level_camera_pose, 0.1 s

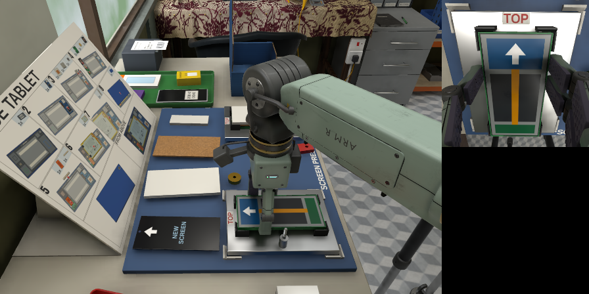R 70 458 378, 0 100 0, -1 0 100, 73. Camera 1333, -1 64 77, 100 1 0
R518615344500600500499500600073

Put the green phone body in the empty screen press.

R518618344500600500499500600066
